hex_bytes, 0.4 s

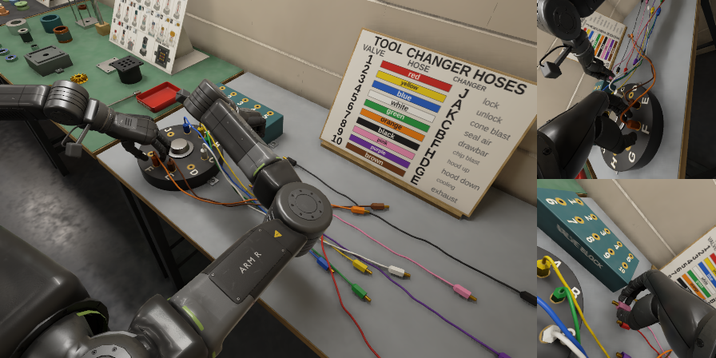R -53 575 662, 10 99 -1, 58 -6 81, 12, tips 15 29 125, 24 56 125, 6 57 125, -10 42 57, -22 42 51. L -287 576 617, 8 97 24, -99 10 -6, 27, tips 15 -25 124, 24 -68 125, 6 -68 125, -10 -41 65, -21 -39 59. Base. Camera 645, 0 73 68, 100 0 0

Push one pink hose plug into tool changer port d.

5AC7F66CB66F542664FFF7FA7F380280080080080480F8027FF80E7F28008008007C67E4715800800800BAF7FC7F0801800800800800800800800800800800800800800800800
